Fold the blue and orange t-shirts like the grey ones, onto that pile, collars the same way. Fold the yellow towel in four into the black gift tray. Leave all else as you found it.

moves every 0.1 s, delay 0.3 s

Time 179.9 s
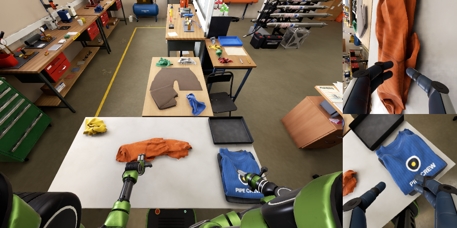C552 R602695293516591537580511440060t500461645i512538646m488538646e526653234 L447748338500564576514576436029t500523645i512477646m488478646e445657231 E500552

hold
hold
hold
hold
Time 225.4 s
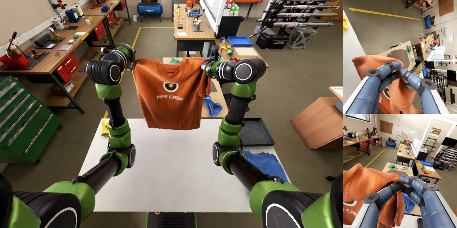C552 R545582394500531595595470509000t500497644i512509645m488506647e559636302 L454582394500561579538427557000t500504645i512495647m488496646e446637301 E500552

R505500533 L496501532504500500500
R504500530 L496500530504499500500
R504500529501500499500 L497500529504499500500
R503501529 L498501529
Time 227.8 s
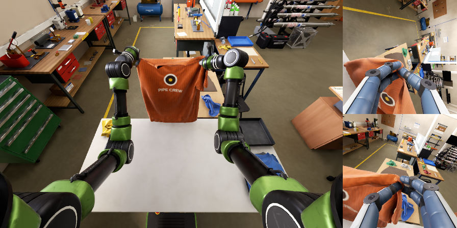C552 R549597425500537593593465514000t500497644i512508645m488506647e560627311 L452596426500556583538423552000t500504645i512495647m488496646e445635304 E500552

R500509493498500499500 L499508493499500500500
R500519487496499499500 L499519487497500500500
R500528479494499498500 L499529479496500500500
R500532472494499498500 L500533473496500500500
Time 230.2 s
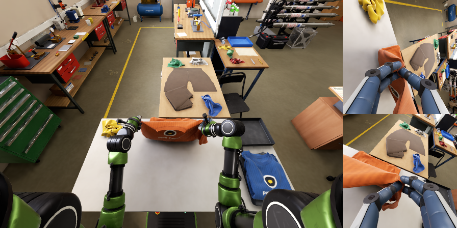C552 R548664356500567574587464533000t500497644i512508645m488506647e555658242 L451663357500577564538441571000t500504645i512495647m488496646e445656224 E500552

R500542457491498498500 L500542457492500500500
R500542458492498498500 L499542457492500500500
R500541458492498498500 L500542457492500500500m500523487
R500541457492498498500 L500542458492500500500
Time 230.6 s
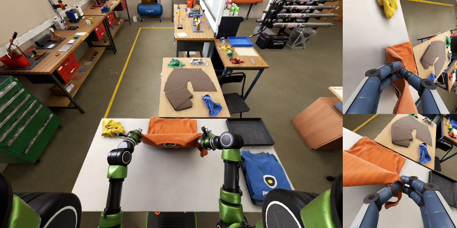C552 R548676344499574568586466538000t500497644i512508645m488506647e554657232 L451676345500582558538447576000t500504645i512495647m488496646e444653214 E500552

R500541457491498498500 L500542458493500500500
R500542458491498498500 L499542458493500500500
R500541458491498499500 L499541458492500500500
R500542458491498499500 L500541458492500500500
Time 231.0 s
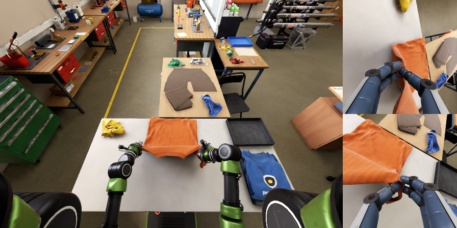C552 R548690330500580561584467543000t500497644i512508645m488506647e552655220 L451690331500587550538454580000t500504645i512495647m488496646e445649203 E500552

R500541458491498499500 L500542458491500500500
R500543458490498498500 L500543457491500500500
R499544457489497498500 L499544457491500500500
R499544457489497499500 L500545456490500500500
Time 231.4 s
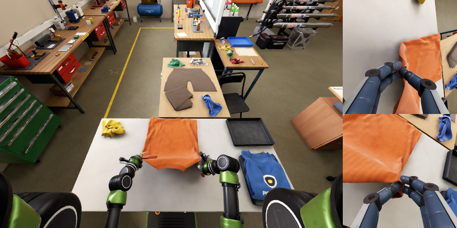C552 R548704317500585552582471548000t500497644i512508645m488506647e550652211 L451704317500590543538461584000t500504645i512495647m488496646e445644194 E500552

R500544457489497499500 L500545457490499500500
R500544457489498499500 L500545457490500500500
R500543458489497499500 L499543458490500500500
R500540460489497499500 L499541459490500500500
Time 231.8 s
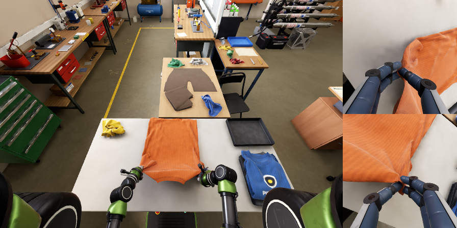C552 R548719302500591542580475554000t500497644i512508645m488506647e548649205 L451719303500594533538469587000t500504645i512495647m488496646e445640189 E500552

R500536462489497499500 L500537462490500500500
R500533465489498499500 L500533465490500500500
R500529468491498499500 L500528468492500500500
R500525471493499499500 L500525471494500500500
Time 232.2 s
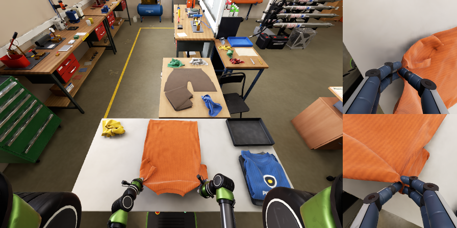C552 R548734288499595531578481559000t500497644i512508645m488506646e547648202 L451733289500597522538479590000t500504645i512495647m488496646e445638186 E500552

R500522473494500500500 L500522473495500500500
R500519475495500500500 L499520475495500500500
R500517477496500500500 L499517477495500500500
R500514480496500500500 L500514480496500500500
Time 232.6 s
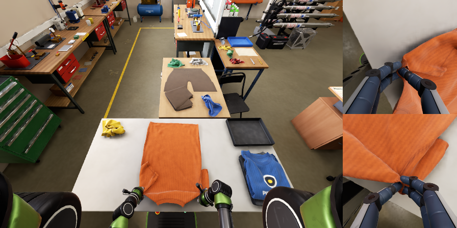C552 R548745276500598520577487563000t500497644i512508645m488506646e546647201 L451745276500599512538488592000t500504645i512495647m488496646e445638185 E500552

R500509487 L500509487
Le497499499
Le497500499
Le496500500
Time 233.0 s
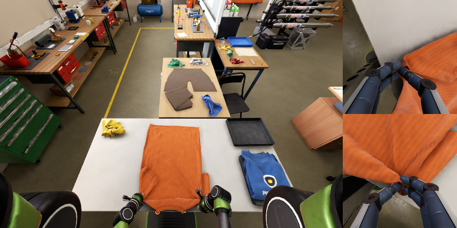C552 R548750269500599516577490563000t500497644i512508645m488506646e544647201 L451750269500600508538493592000t500504645i512495647m488496646e448637185 E500552

L500500500e495500500
R500500500 Le495500500
hold
hold
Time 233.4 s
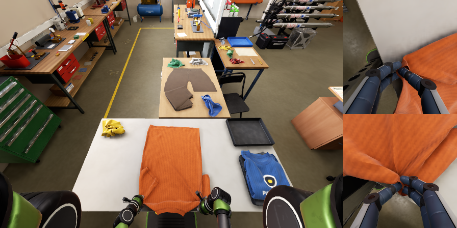C552 R548751267500599514577491563000t500497644i512508645m488506646e544647201 L451751267500600507538494592000t500504645i512495647m488496646e448637185 E500552

hold
hold
R500501501 L500501501
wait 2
R501500501
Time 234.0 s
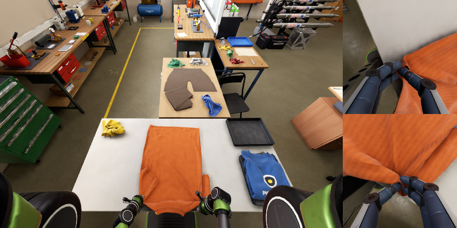C552 R548751267500599514577491563000t500497644i512508645m488506646e544647201 L451751267500600507538494592000t500504645i512495647m488496646e447637185 E500552

hold
hold
hold
hold
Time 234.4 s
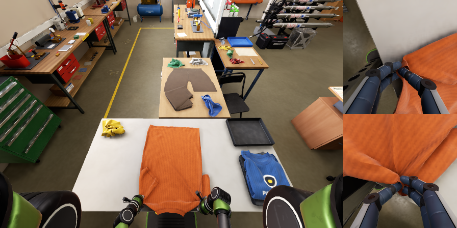C552 R548751267500599514577491563000t500497644i512508645m488506646e544647201 L451751268500600507538493592000t500504645i512495647m488496646e448637185 E500552

Rt500523485i500483492m500479489 L500500499t500474483i500522487m500519489
R500500500t500504495i500498497m500497496 Lt500493494i500505495m500503496
R500500499t500480501i500515501m500517500 L499500498t500516500i500485499m500484500e511499500
Rt500477501i500522501m500520500 Lt500520500i500484499m500482500e515499500
R501500499t500470502i500522502m500525501 L499500498t500527501i500476500m500476501
Rt500484501i500512501m500515501 Lt500515501i500486501m500486501
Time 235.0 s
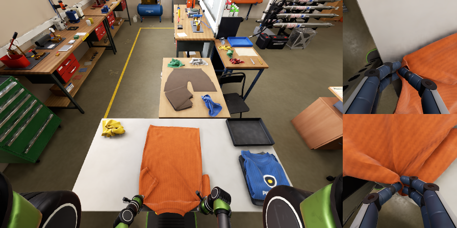C552 R548751267500599514577491563000t500494643i512511645m488509645e544647201 L451751267500600507538493592000t500506644i512492646m488492645e449637185 E500552

Rt500493500i500504500m500507500 Lt500506500m500493500
Rm500501500 Lm500499500
Le506500501
R499499500 L500499500
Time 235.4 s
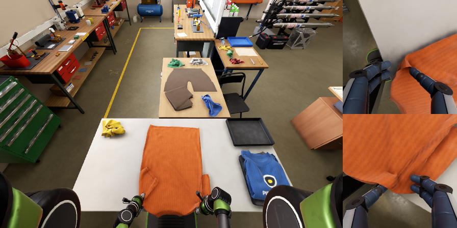C552 R548751267500599514577491563045t500468645i512531647m488531647e543647201 L451751267500600507538494592040t500529645i512472646m488472647e453637185 E500552

R499494502499500500500 L500496501499500500500e489499497
R499489504 L502490503498501500500e469498494
R498481508498500500500 L503483506498502500500e453497493
R497475511 L505476509498502500500e453496495
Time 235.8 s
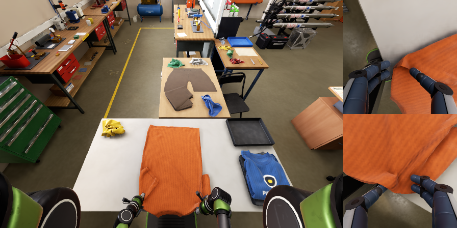C552 R548751267500599514577491563045t500468645i512531646m488531647e543647201 L451751267500600507538494592040t500529645i512472647m488472646e455637186 E500552

R497474514498500500500 L504473513499502500500e466496497
R497476516498500500500 L504471514498502500500
R499482518497503500500 L503473516498506500500
R502487520497506500500 L502475518499510501500
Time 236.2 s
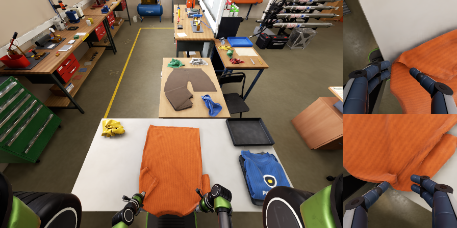C552 R548745269500599512577492563045t500468645i512531646m488531647e545647200 L452745268500600505540496592040t500529645i512472647m488472646e443636184 E500552

R504490522497509501500 L501477522499514500500
R506492523497510501500 L500477526499515500500
R507493526498511501500 L499477531499516500500
R509494528498511501500 L498477534499516500500
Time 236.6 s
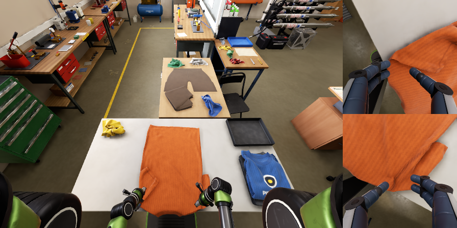C552 R548739275501600509579494560045t500468645i512531646m488531647e548648202 L453737274499600503547498588040t500529645i512472647m488472646e443636183 E500552

R510494530498511501500 L498478537499516500500
R513494532497511500500 L497478540499515500500
R515495534497511500500 L497479544499515500500
R517496537497511500500 L496479548499515500500
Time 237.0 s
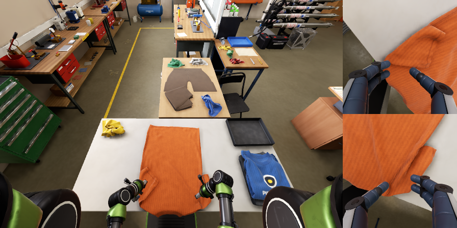C552 R550737283500600507586497550045t500468645i512531646m488531647e547651209 L452729283500600502562499578040t500529645i512472647m488472646e451640189 E500552

R518497539498510501500 L496479552499516500500
R520497541498510501500 L495479554499516500500
R521497542498510501500 L494479557499516500500
R521498542498510500500 L494480556499514500500
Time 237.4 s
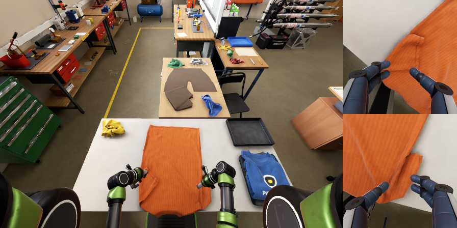C552 R555735295501600503592498539045t500468645i512531646m488531647e548654219 L451722298500600501575499566040t500529645i512472647m488472646e451647200 E500552

R516499530498508500500 L495485541499510500500
R509499516
L499497507
hold
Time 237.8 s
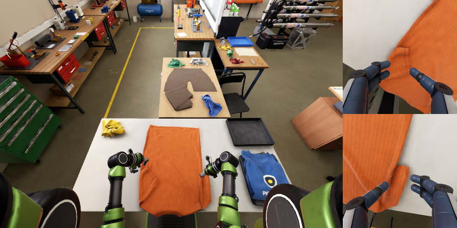C552 R562734308500600501596500528045t500468645i512531646m488531647e551657232 L450716316500600500585500552040t500529645i512472647m488472646e448655219 E500552

hold
hold
hold
B500500499
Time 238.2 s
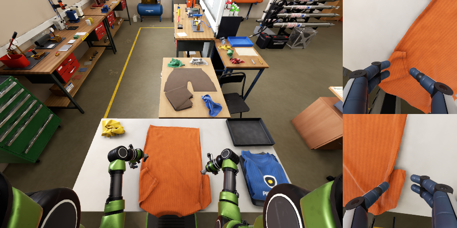C552 R563734310500600500597500525045t500468645i512531646m488531647e552658236 L449714320500600500587500550040t500529645i512472647m488472646e447656226 E500552

B502500492
B506501477
B510501461
B514501448
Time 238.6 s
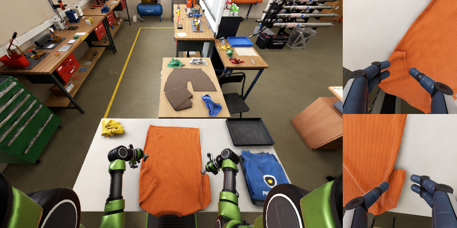C552 R563734311500600500597500525045t500468645i512531646m488531647e552658236 L449714320500600500587500550040t500529645i512472647m488472646e447656226 E500552

B517501439
B518501433
B518500431
B518500433
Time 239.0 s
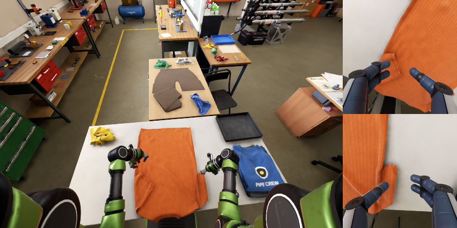C552 R563734311500600500597500525045t500468645i512531646m488531647e552658237 L449714320500600500587500550040t500529645i512472647m488472646e448656225 E500552

B516501440
B513501450
B509500463
B505500479
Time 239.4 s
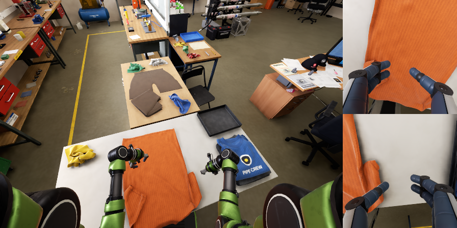C552 R563734310500600500597500525045t500468645i512531646m488531647e552658236 L449714320500600500587500550040t500529645i512472647m488472646e447656223 E500552

hold
hold
hold
hold
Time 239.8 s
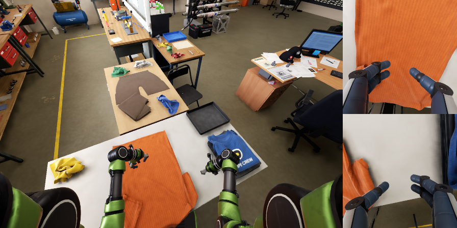C552 R563734310500600500597500525045t500468645i512531646m488531647e552658235 L449714319500600500587501550040t500529645i512472647m488472646e447656225 E500552

hold
hold
hold
hold
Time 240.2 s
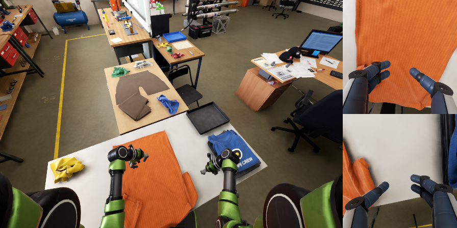C552 R563734311500600500597500525045t500468645i512531646m488531647e553658236 L449714320500600500587500550040t500529645i512472647m488472646e447656226 E500552

L500499498
hold
hold
hold
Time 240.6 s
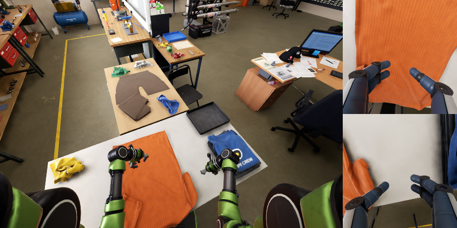C552 R563734311500600500597500525045t500468645i512531646m488531647e552658236 L449714320500600500587500550040t500529645i512472647m488472646e447656226 E500552

R500499499 L500499499
Re500504499 Le500504500
Re499508498 Le500508500
R500499499e499514497 L500499499e500514500
Re499518496 Le500519501
Re499522496 Le500522501
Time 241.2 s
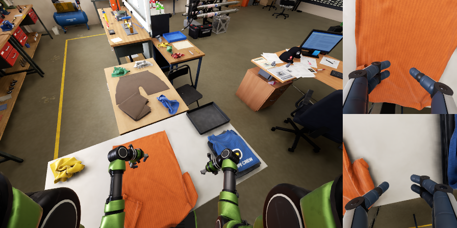C552 R563734311500600500597500525045t500468645i512531646m488531647e552658236 L449714320500600500587500550040t500529645i512472647m488472646e447656226 E500552

Re499524496 Le500524502
Re499524497 Le500525502
Re499523498 Le500524503
R500500499e499521498 Le500521503
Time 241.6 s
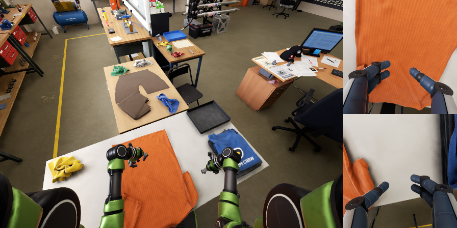C552 R563729311500600500597500525045t500468645i512531646m488531647e552658235 L449709320500600500587500550040t500529645i512472647m488472646e447656226 E500552

Re500517499 L500500499e500518503
Le500513502
hold
hold
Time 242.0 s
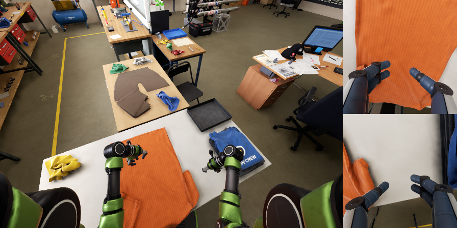C552 R563720311500600500597500525045t500468645i512531646m488531647e552658234 L449700320500600500587500550040t500529645i512472647m488472646e447657227 E500552

hold
hold
R492497499m500499500 L508502518t500499500i500502500m500501500
R485493498501501500500t500508499i500494499m500493499 L516503536t500493499i500507499m500506499
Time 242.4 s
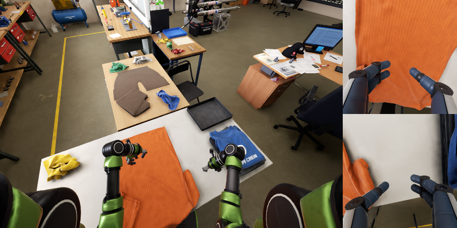C552 R563718311500600500597500525045t500468645i512531646m488531647e552658234 L449698320500600500587500550040t500529645i512472647m488472646e447657227 E500552

R479490498t500503500i500497500m500497500 L523504552t500497500i500503500m500502500
R477489498502501501500t500507499i500494499m500494499 L526504557t500491498i500507498m500507499
R477489498t500517495i500486497m500486497 L526504558t500503501i500498500m500498501
R477489498502501501500t500503500i500498500m500497500 L527504557
R477489498501501501500t500494502i500504501m500504501 L527504556i500496501
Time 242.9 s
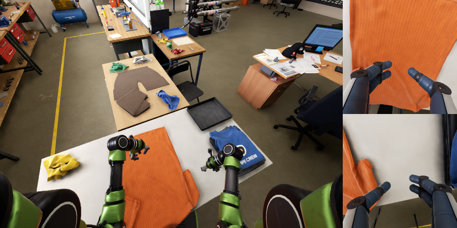C552 R558715311500600501597500524037t500473645i512527646m488527646e552657231 L454699332500600499587501550032t500525645i512476646m488475646e445658241 E500552

R476489497501502501500t500490503i500507502 L527504557m500499500
R476489498 L526504557
R476489498502501501500 L526504558
R477489498502501501500 L526504557501501499500
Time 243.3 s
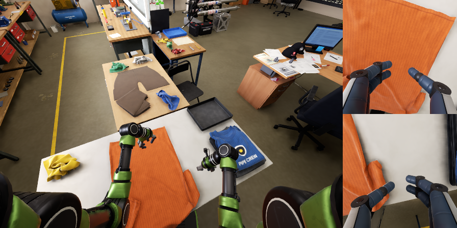C552 R552712310499600502597500524027t500478644i512523645m488522646e552657228 L462700348499600499587501550036t500527645i512475646m488474647e445657255 E500552

R477488497502501501500 L526503557
R477488497 L526503557
R477488498501501502500 L526503557
R476489498501502502500 L526504557
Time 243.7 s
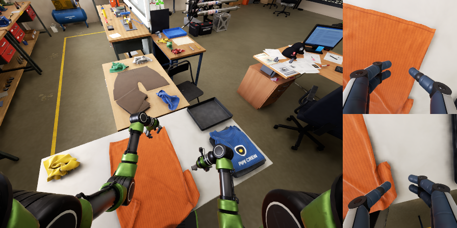C552 R544709310499600504598500522036t500473645i512526646m488526646e553656225 L471702368500600499587501550037t500528646i512474647m488474647e447653274 E500552

R478490498 L525504554
R484493498501501501500 L517502538
L509500520
hold
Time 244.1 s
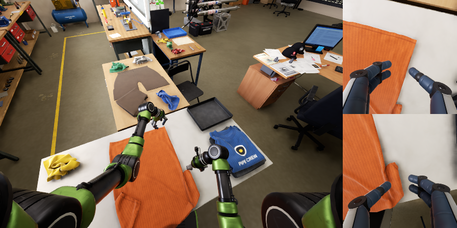C552 R536705309498600505598501521036t500473645i512526646m488526646e555656224 L480704387500600499587501549037t500528646i512474647m488474647e452643294 E500552

hold
R499499498
hold
hold
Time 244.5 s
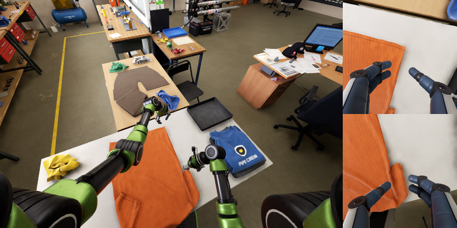C552 R532703309497600506598502520036t500473645i512526646m488526646e556656222 L484705397500600499587500549037t500528646i512474647m488474647e454635304 E500552

hold
L500499498
hold
hold
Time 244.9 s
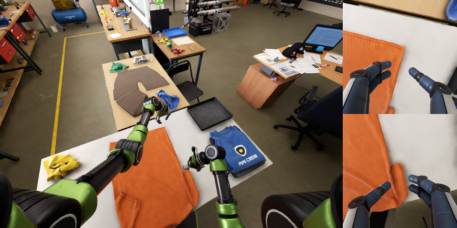C552 R532703309497600506598502520036t500473645i512526646m488526646e556656223 L484705397500600500587500549037t500528646i512474647m488474647e455635304 E500552

hold
hold
hold
R500504499e500504501 L499503499e500503501
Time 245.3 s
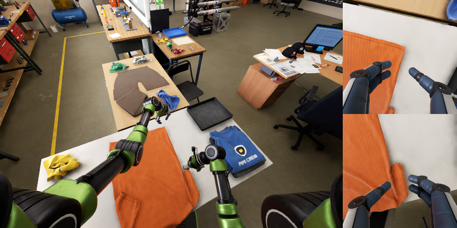C552 R532703309497600506598502520036t500473645i512526646m488526646e556656223 L484705397500600500587500549037t500528646i512474647m488474647e455635304 E500552

R500511499e500511501 L499510499e500510501
R500519499e500519501 L499519499e500518501
R500527499e500525501 L500527499e501523502
R500532499e500527501 L500532499e501525502
R500531499e500528501 L500530499e501526502
